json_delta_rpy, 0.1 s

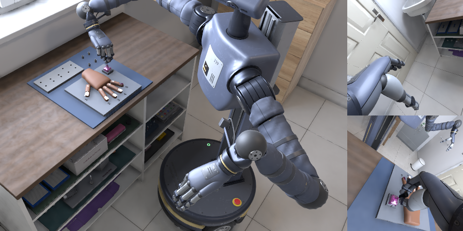R 455 -356 92, 1 15 -99, -45 88 13, 6, tips 15 36 125, 23 57 125, 6 56 126, -10 43 56, -22 42 51. L 350 458 232, 0 0 -100, -100 0 0, 96, tips 15 12 123, 21 -106 124, 4 -106 125, -13 -107 122, -28 -104 102. Base. Camera 622 866 1032, -27 -63 -73, -95 31 8

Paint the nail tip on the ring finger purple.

{"right": {"position": {"x": -0.2, "y": 1.1, "z": 4.0}, "rotation": {"roll": 0.0, "pitch": -0.1, "yaw": 0.5}, "grip": 0.00}}
